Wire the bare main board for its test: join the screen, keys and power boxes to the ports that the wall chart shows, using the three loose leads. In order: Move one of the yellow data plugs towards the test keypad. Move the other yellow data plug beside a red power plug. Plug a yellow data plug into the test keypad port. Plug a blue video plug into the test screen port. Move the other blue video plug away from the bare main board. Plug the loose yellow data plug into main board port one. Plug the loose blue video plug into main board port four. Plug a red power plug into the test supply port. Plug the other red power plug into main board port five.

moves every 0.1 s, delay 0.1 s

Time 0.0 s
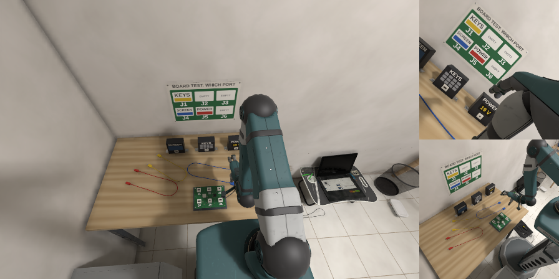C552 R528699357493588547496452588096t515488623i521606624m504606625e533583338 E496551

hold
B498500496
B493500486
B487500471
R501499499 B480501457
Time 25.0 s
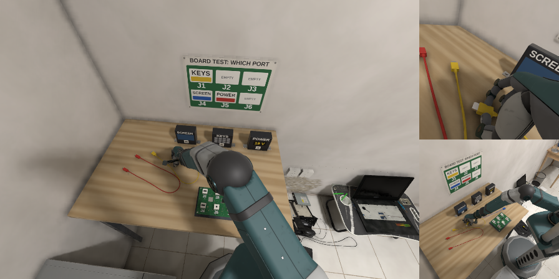C551 R454695369467594496486500599004t518532607i525559609m507543565e510585291 E538551

R530474486497483481500t502512493m500501499
R537483484495479478500
R539492484494477478500
R539497483493476479500t504512493m500501499
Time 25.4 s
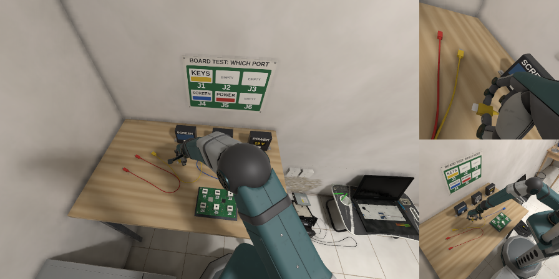C551 R467686363496599487464511593004t517533607i526558609m507544563e515574288 E538551

R539499482492475480500
R538499482491474482500
R537500482490473484500t505512493i495486490
R537500485489473485500
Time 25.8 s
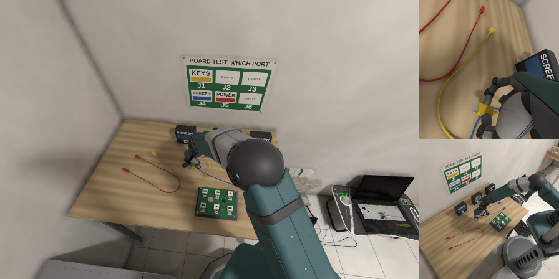C551 R485686355529594481439534571004t517532607i526558609m506545562e519569287 E538551

R536500488488473487500
R536500494487473489500i501486492
R537500501485473490500
R539501508484472492500
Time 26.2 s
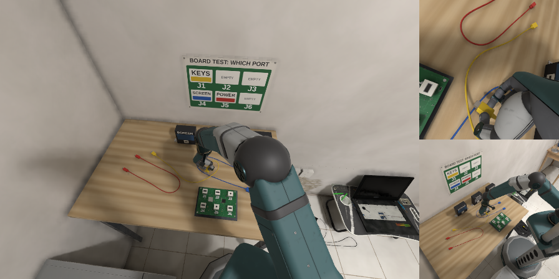C551 R501685351553583482425556535005t521532607i518559609m506545562e523570289 E538551

R539501514483473495500
R541501517482474497500
R542502519481474500500
R542506520481474503500
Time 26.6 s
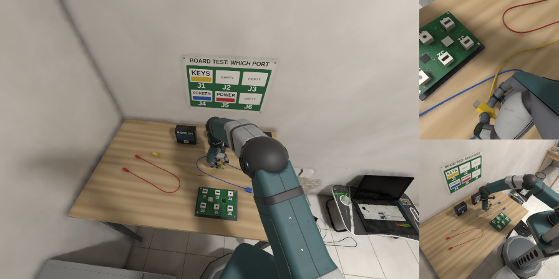C551 R519685357564575486423563489005t521532607i519559609m506545562e528580297 E538551

R540510518482477505500
R533516515485483505500
R524521512490489504500
R514521508495496502500
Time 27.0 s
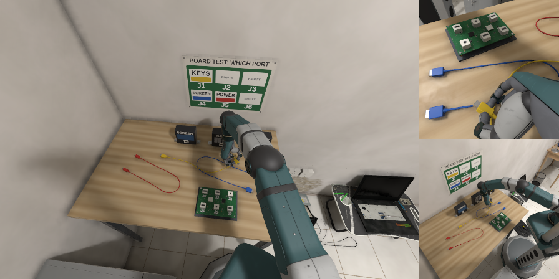C551 R536690364563577487428550452005t521532607i519559609m506545562e536600306 E538551

R508516505
R503508502500501500500
hold
hold
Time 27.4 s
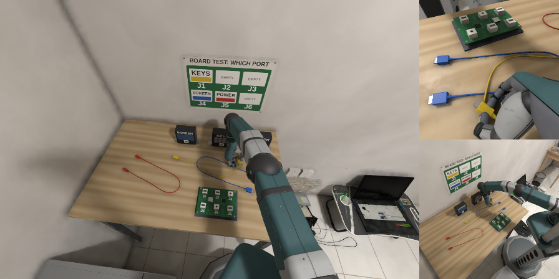C551 R539695367562577486428548449005t521532607i519559609m506545562e539613309 E538551

R498502500t500509495i501490494
R497503500t500503498i500496498
R497502500501500500500t500499500i500501500
R497501500t500497500i500504500
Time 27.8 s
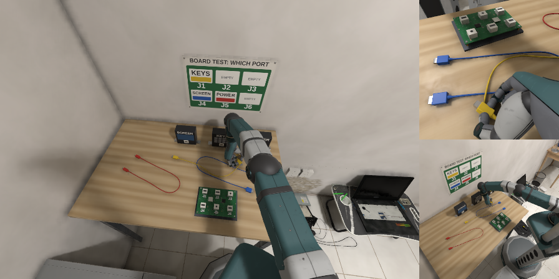C551 R539696367562577486428548449006t521531607i518559608m506545562e539613309 E538551

R497500500t500495500i500506500
R497498499t498491500i499514500m500499505
R498494499t497492500i498514499m500498507
R498490500t497497499i498512499m500499508
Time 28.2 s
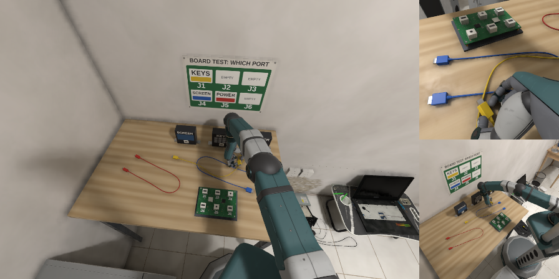C551 R539695367562578486428548449014t520526607i518564608m506545563e539612308 E538551

R499483500t498501499i499504500m500500506
R499480499i500498500m500500505
R500486500i500496501
Ri500496500
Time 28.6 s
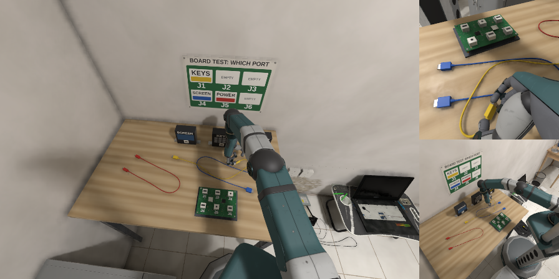C551 R539688367562578487428548450020t517523606i517573607m506543573e538606308 E538551

hold
Ri500499500
R500499499501501500500
R500499500506506498500
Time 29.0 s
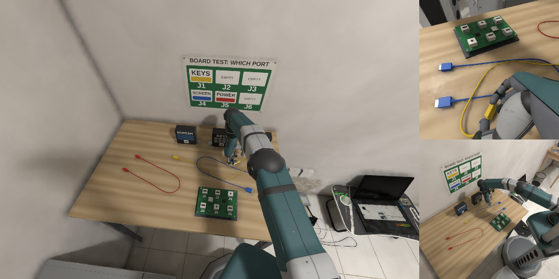C551 R539688367562577487428548450018t517524606i517570607m506543574e538606308 E538551

R500500500512511497500
R501499500518518497500
R501498500524524498500
R501498500526527500500
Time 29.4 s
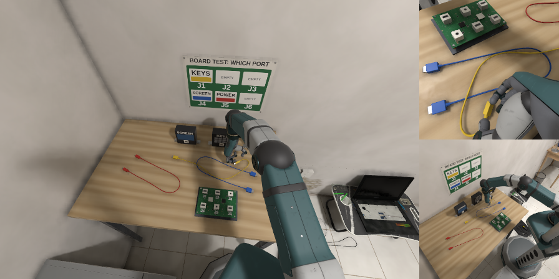C551 R538688367563577489424558471018t517524606i517570608m506543574e539593305 E538551

R501498499526528502500
R501498500525528505500
R500498500525527507500
R500499500525527509500
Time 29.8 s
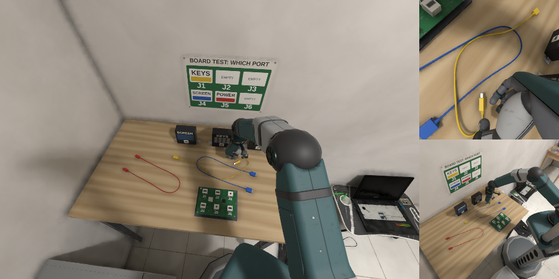C551 R539687367556583494423554533018t517523606i517570608m506543574e541574297 E538551

R500499499525526512500
R499499499524525514500
R499499499523523515500
R500499500519519514500
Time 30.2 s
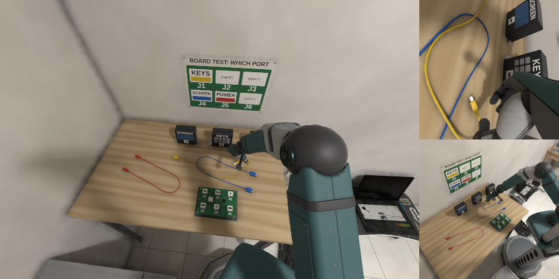C551 R538687367540591507437522575018t517523606i517570608m506543574e544564290 E538551

R500499500514513511500
R500500500508506506500
hold
R500500500500500500500
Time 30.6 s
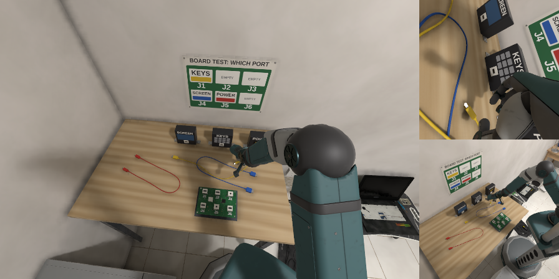C551 R538687367530594517449500586018t517523606i517570608m506543574e545562288 E538551

R500500500
R501500501499502501500i500499500
R508501505496513508500t500501500
R515501508493522514500
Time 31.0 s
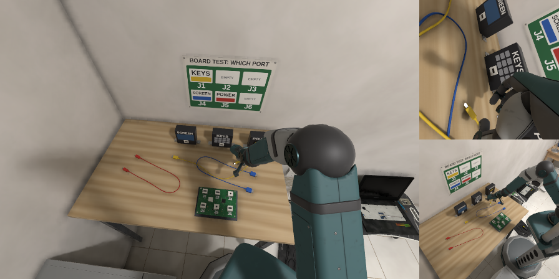C551 R538687367529594517450500587018t517524606i517570608m506543574e545562288 E538551

R512501506495517511500
hold
R501499500
R501499500500500500500
